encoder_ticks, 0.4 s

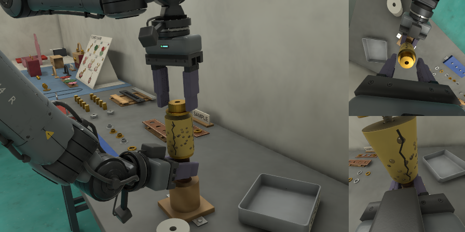R joints -19 2 -27 57 7 31 -2, 308 -55 100, 87 36 -34, 38 -93 0, 34. L joints 4 -2 -60 88 47 -94 44, 301 -58 241, 0 0 -100, -52 86 0, 54. Torso joints 756. Base. Camera 67 -605 417, 36 87 -33, 91 -41 -7
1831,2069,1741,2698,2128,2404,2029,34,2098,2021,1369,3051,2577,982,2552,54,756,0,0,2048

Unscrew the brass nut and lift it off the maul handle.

1831,2069,1741,2699,2128,2404,2029,22,2098,2021,1369,3051,2577,982,2551,24,756,0,0,2048
